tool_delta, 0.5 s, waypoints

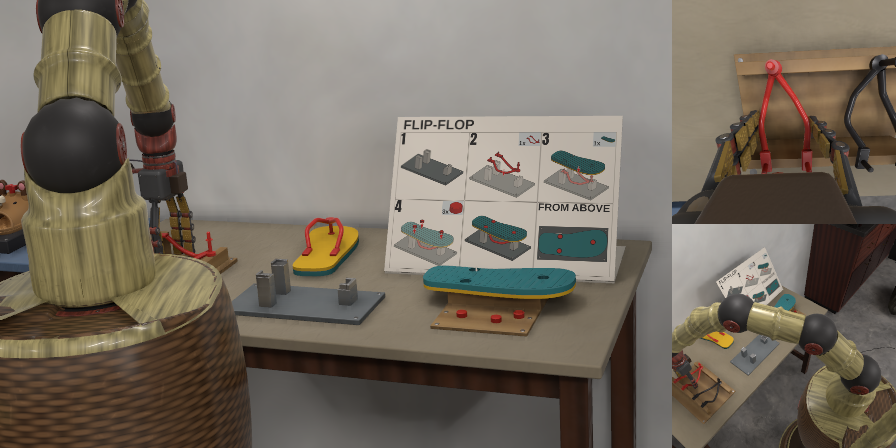R -379 687 2081, 1 100 0, -38 0 -93, 77. Camera 723, -2 30 95, 100 8 0

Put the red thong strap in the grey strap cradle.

R509502442500500500496
